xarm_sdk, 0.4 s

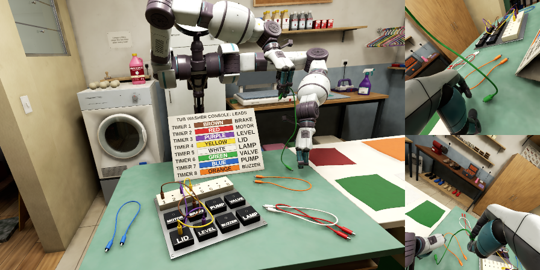R 588 288 364, -1 1 -100, 100 0 -1, 0, tips 20 46 153, 24 73 155, 9 56 79. L 610 382 30, 1 1 -100, -90 43 0, 18, tips 24 -31 133, 26 -85 135, 9 -54 93. Base. Camera 1442 -127 536, -93 8 -35, 11 99 -7
right.set_servo_cartesian([587.5, 288.2, 363.8, -179.6, -0.4, 89.8])
right.set_gripper_position(0)
right.move_thumb(20.4, 46.4, 152.9)
right.move_index(24.2, 72.7, 154.9)
right.move_middle(8.9, 56.1, 78.8)
left.set_servo_cartesian([610.2, 382.1, 30.4, -179.8, 0.8, -115.3])
left.set_gripper_position(127)
left.move_thumb(24.3, -31.4, 133.0)
left.move_index(25.6, -85.0, 134.9)
left.move_middle(8.5, -54.1, 92.5)
base.move(0.0, 0.0, 0.0)

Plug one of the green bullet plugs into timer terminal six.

right.set_servo_cartesian([588.1, 288.6, 375.2, -179.7, -0.4, 89.8])
right.move_thumb(23.3, 66.3, 145.9)
right.move_index(27.7, 51.7, 147.1)
right.move_middle(8.8, 56.2, 78.9)
left.set_servo_cartesian([611.9, 435.8, 66.7, -179.5, -6.1, -102.6])
left.set_gripper_position(129)
left.move_thumb(24.8, -31.2, 133.5)
left.move_index(25.7, -85.1, 134.8)
left.move_middle(8.6, -54.3, 92.3)
base.move(0.1, 0.0, 0.0)
